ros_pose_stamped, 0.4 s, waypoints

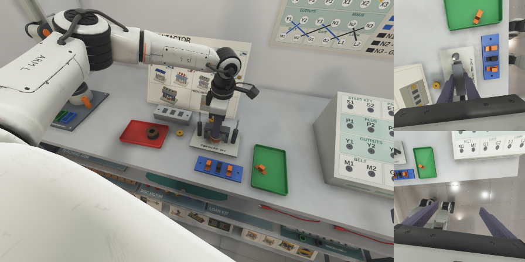R 350 -267 254, 0 0 -100, 0 -100 0, 128. L 530 174 61, 0 0 -100, -97 -23 0, 28. Base. Head 29 49. Camera 138 38 531, 57 32 -76, 49 -87 0
right_pose: {position: {x: 0.3499, y: -0.2668, z: 0.2542}, orientation: {x: -1.000, y: 0.000, z: 0.000, w: 0.000}}
right_gripper: {position: 0.1280}
left_pose: {position: {x: 0.5298, y: 0.1738, z: 0.0607}, orientation: {x: -0.784, y: 0.621, z: -0.001, w: 0.001}}
left_gripper: {position: 0.0275}
base: {forward: 0.0000, left: 0.0000, turn_left: 0.000}
head: {pan: 0.513, tilt: 0.860}

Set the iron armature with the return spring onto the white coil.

right_pose: {position: {x: 0.3497, y: -0.2668, z: 0.2543}, orientation: {x: -1.000, y: 0.000, z: 0.000, w: 0.000}}
left_pose: {position: {x: 0.5296, y: 0.1738, z: 0.0600}, orientation: {x: -0.784, y: 0.621, z: -0.001, w: 0.001}}
left_gripper: {position: 0.0395}
base: {forward: -0.0002, left: 0.0000, turn_left: 0.000}
head: {pan: 0.512, tilt: 0.859}
